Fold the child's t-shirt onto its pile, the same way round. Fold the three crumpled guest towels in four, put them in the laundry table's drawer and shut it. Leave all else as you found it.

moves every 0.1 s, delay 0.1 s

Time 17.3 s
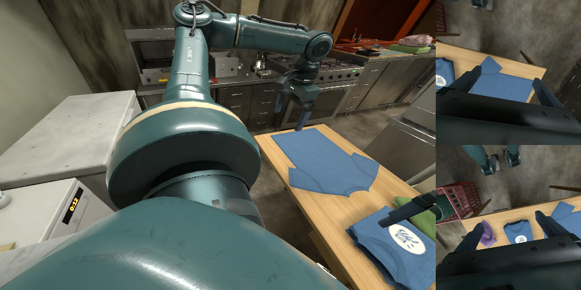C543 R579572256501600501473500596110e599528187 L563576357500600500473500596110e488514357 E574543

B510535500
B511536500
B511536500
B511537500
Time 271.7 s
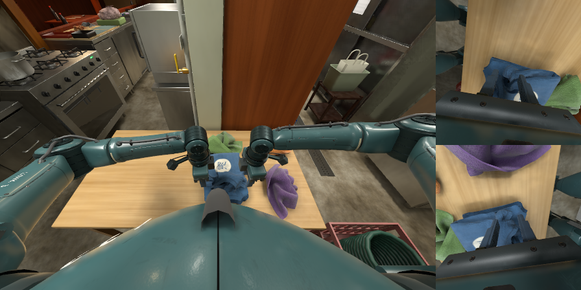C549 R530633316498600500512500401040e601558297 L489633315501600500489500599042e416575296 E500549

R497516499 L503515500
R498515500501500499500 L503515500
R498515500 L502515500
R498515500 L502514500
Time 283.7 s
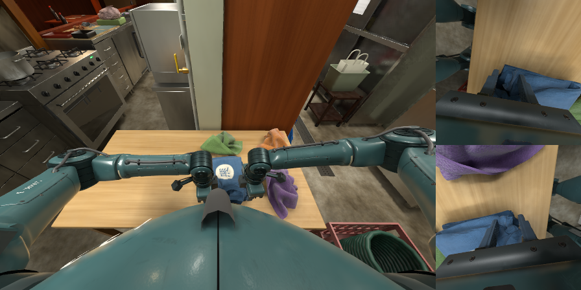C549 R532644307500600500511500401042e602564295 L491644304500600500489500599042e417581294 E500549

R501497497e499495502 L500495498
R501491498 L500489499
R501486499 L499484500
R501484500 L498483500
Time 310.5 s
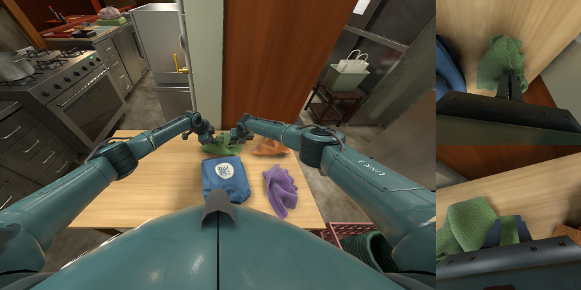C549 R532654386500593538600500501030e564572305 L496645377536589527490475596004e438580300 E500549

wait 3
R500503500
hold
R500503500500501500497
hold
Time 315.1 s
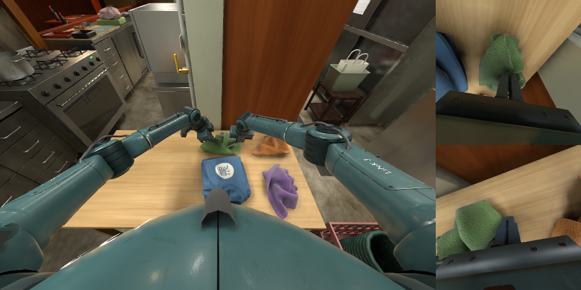C549 R531649384498593537599506490004e569570305 L494639377535590527490475596004e434578301 E500549

R502479495499510506500 L496481499
R502478495499512507500 L495480499500501501500
R502477495499512507500 L495478499
R502475495499512507500 L494477499501500501500
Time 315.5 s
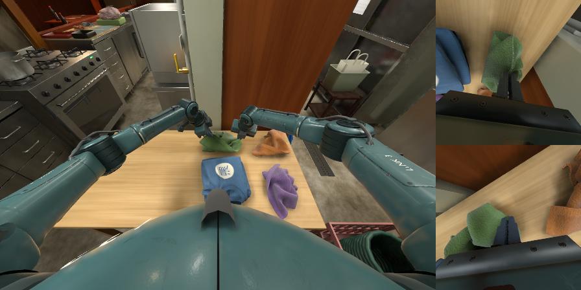C549 R532639382495593537595516473004e578565305 L492630377534590527491475596004e430575301 E500549

R502475494499513507500 L494477499
R501473495499514508500e516486499 L494476499500500501500
R501473495499514508500 L494475498500500502500
R502472495498514508500 L493474498
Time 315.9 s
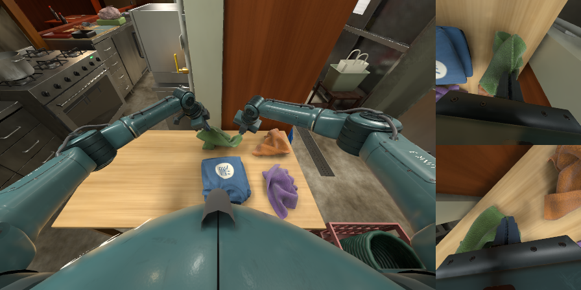C549 R532627380492593537585526454004e585559304 L489619376532591528491474596004e425571302 E500549

R501471495497514508500 L493474498501500501500e490486503
R501470496497515508500 L492474499501500501500
R501471496497515508500 L493474499501500501500
R501471496497515508500 L493474499501500502500
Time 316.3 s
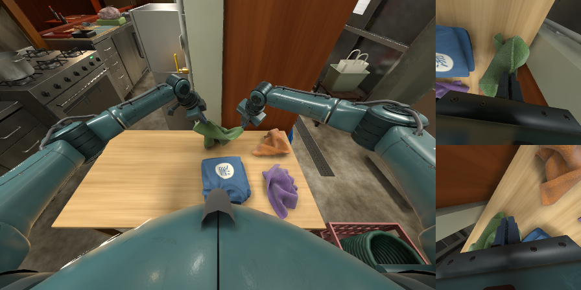C549 R533614377488593535569533436004e590555303 L486608375531591529491472596004e421566303 E500549

R501471496496515508500 L493473498
R501470495496514508500 L492473498501500501500
R501471496497514507500 L491474499501500501500
R500472496497514507500 L492475498501500502500
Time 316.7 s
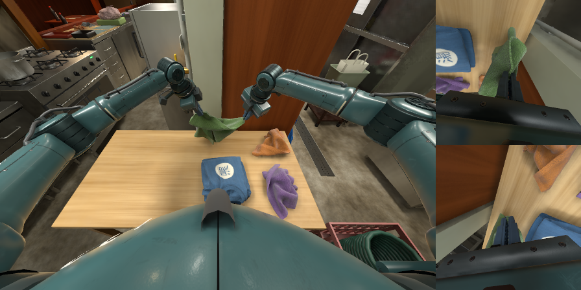C549 R533601375484593534549537421004e594551303 L483596374529591530491471595004e418561303 E500549

R501472497497514508500e505488499 L493475498
R501473497497514508500e506487498 L493476498501500501500
R501473497497513507500 L492476499501500501500
R500474497497513506500 L493478499501500501500
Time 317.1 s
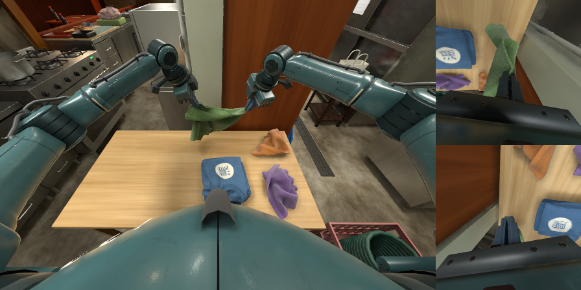C549 R534588374481592533527537411004e596546302 L479585374527591532491470595004e416556303 E500549

R500475498497512506500 L493478499501500501500
R500477498498511506500 L493480498501500501500
R501478498498511506500 L493481499501500501500
R500480498498510506500 L494483499
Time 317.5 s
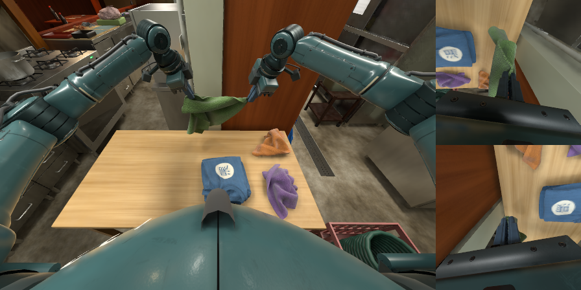C549 R534578373478592533508536407004e597542301 L476576373526591533491468594004e414552303 E500549

R500481499498510505500 L495483499501500501500
R500483499498509504500 L495485499
R500486499498507504500 L495488499501500501500
R500492500 L497493500
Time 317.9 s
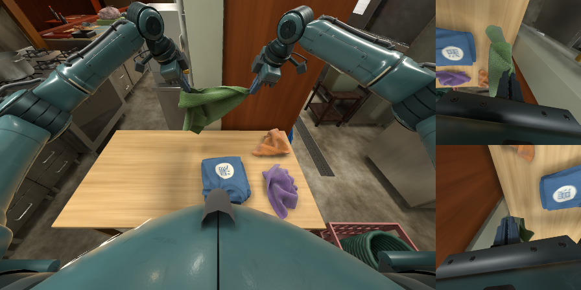C549 R534570372476591534493533406004e597540301 L474569372525591534491467594004e413548303 E500549

hold
hold
R500500500500501500500
hold
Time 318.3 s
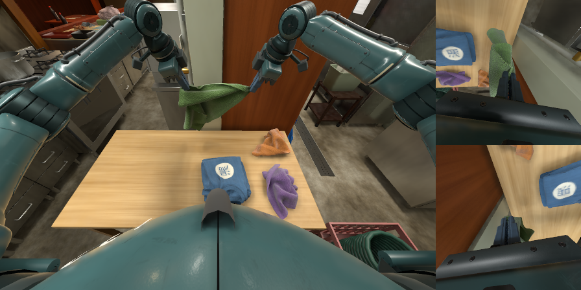C549 R534569372475591534492533406004e597540301 L474568372524591534492467594004e413548303 E500549

hold
hold
hold
hold
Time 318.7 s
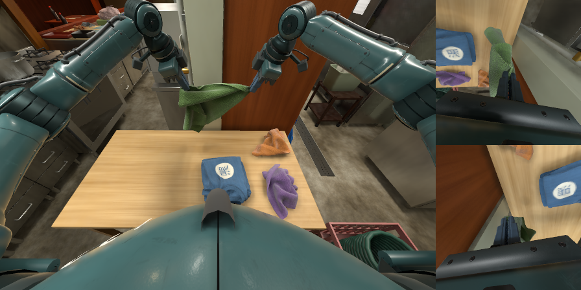C549 R534569372476591534492533406004e597539301 L474569372524591534492467594004e413548303 E500549

hold
hold
hold
hold
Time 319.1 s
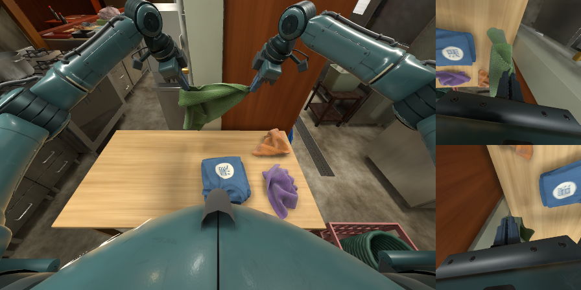C549 R534569372476591534492533406004e597539301 L474569372524591534492467594004e414548303 E500549

hold
hold
hold
hold
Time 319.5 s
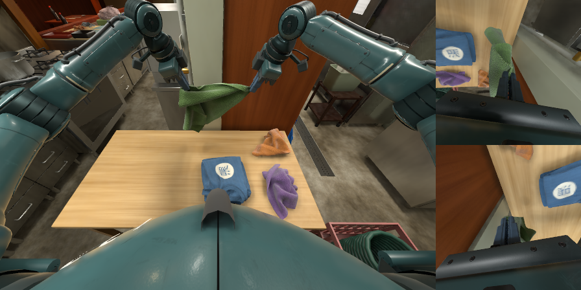C549 R534569372476591534492533406004e597539301 L474569372524591534492467594004e414548303 E500549

hold
hold
hold
hold
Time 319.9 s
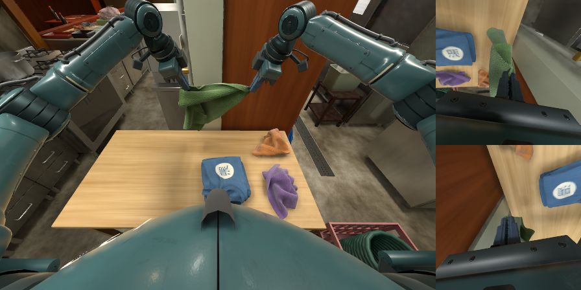C549 R534569372476591534492533406004e597540301 L474569372524591534492467594004e413548303 E500549

L500500500500500501509
hold
L500500500500500500509
hold
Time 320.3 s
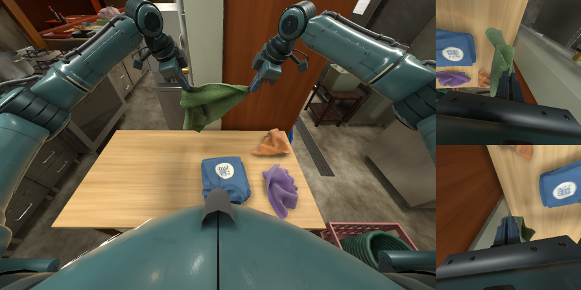C549 R534569372476591534492533406004e597539301 L474569372524591534492467594005e414548303 E500549

L499500500
L498500500
L497500500
L497500500
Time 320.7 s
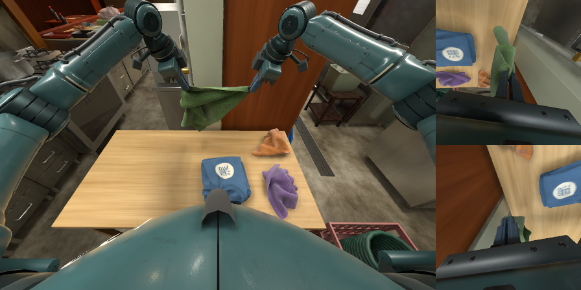C549 R534569372476591534492533406004e597539301 L473569372524591534492467594005e413548303 E500549

L496500500
L496499500500499500500
L496499500
L495500500
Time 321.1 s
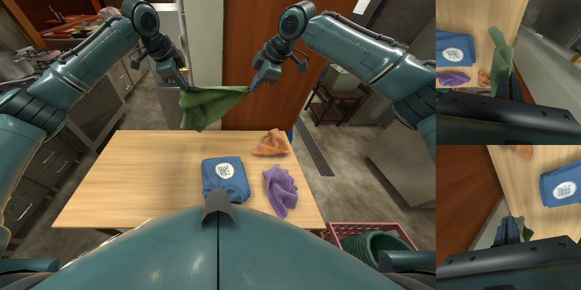C549 R534569372475591534492533406004e597540301 L472568372524591534491467594005e412548303 E500549

L495500500
L495500500e495496498
L496500500e496498498
R501500500 L496500500e497501498
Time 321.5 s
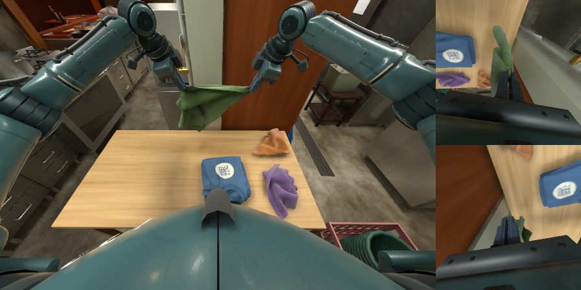C549 R534569372475591534492533406004e597539301 L470568372524591534491467594005e411547302 E500549

L495500500e496498498
L495500500e496498498
L496499500e498500499
hold
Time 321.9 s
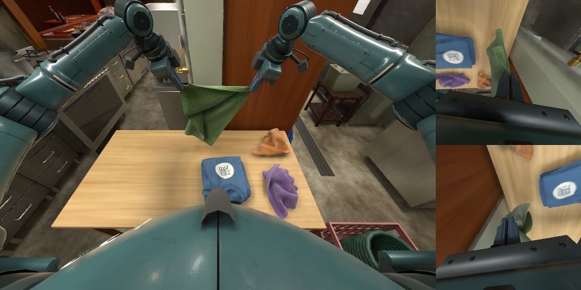C549 R534569372475591534492533406004e597539301 L468568372524591534491467594005e410547301 E500549

hold
L499500500
hold
hold
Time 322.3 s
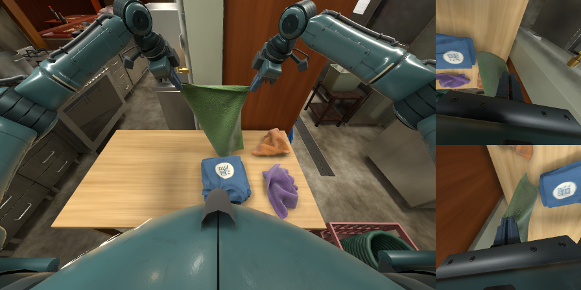C549 R534569372475591534492533406004e597539301 L468568372524591534491467594004e409547301 E500549

hold
hold
hold
hold
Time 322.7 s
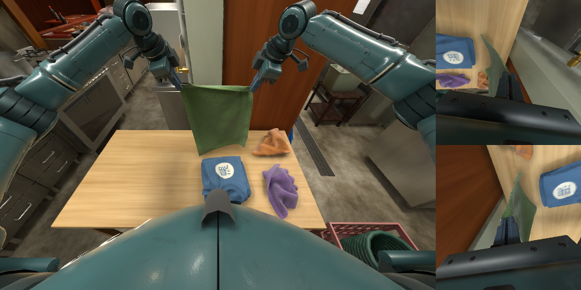C549 R534569372475591534492533406004e597539301 L468568372524591534491467594004e409547301 E500549

hold
hold
hold
hold
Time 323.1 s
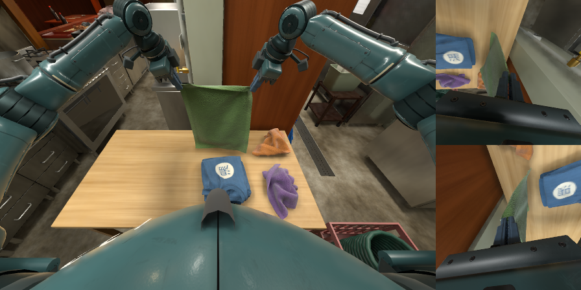C549 R534569372476591534492533406004e597539301 L468568372524591534491467594004e409547301 E500549

hold
hold
hold
hold
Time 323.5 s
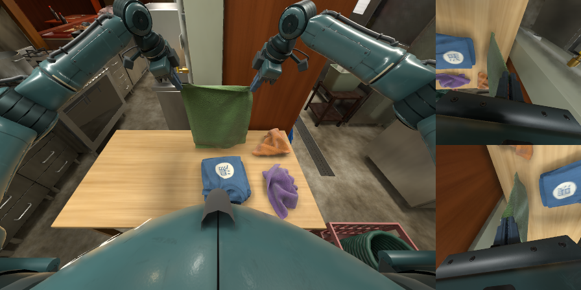C549 R534569372476591534492533406004e597539301 L468568372524591534491467594004e409547301 E500549

hold
hold
hold
hold
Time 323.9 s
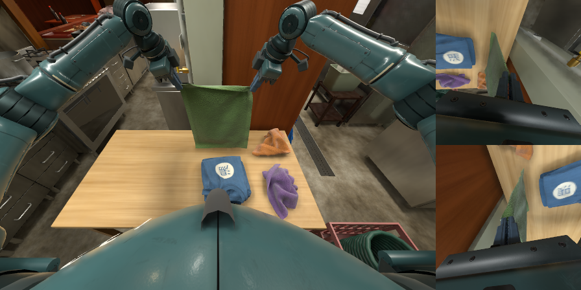C549 R534569372476591534492533406004e597539301 L468568372524591534491467594004e409547301 E500549

hold
hold
hold
hold
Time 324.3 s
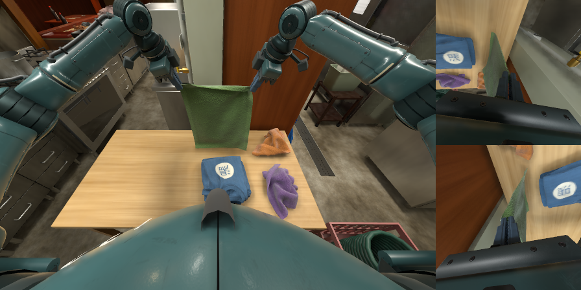C549 R534569372476591534492533406004e597539301 L468568372524591534491467594004e409547301 E500549

hold
hold
hold
hold
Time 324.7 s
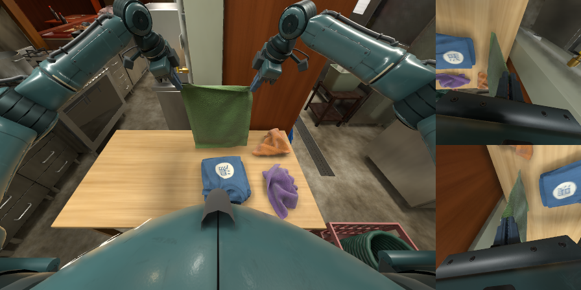C549 R534569372476591534492533406004e597539301 L468568372524591534491467594004e409547301 E500549

hold
hold
hold
hold
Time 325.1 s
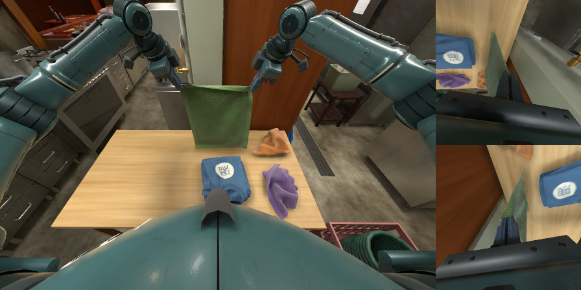C549 R534569372476591534492533406004e597539301 L468568372524591534491467594004e409547301 E500549

hold
hold
hold
hold
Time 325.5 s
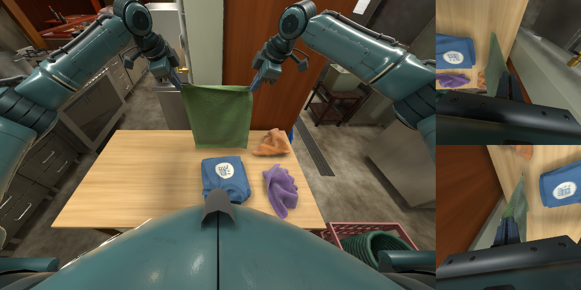C549 R534569372476591534492533406004e597539301 L468568372524591534491467594004e409547301 E500549

hold
hold
hold
hold
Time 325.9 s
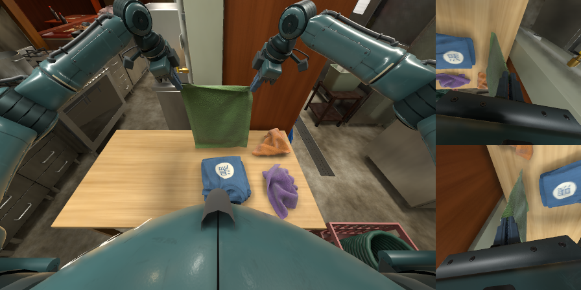C549 R534569372476591534492533406004e597539301 L468568372524591534491467594004e409547301 E500549

hold
hold
hold
hold
